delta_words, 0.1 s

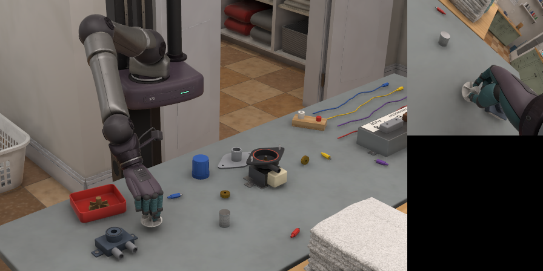R -134 974 1465, 0 100 0, 62 0 -78, 4, tips 15 34 124, 16 61 125, 6 44 69, -10 40 61, -21 40 55. Base. Camera 1014, 0 45 89, 100 0 0

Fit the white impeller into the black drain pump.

R right 15 up 56 away 12 ccw 8 close 4t502513496i502488496m500500498r500500497l500500498 B500500500
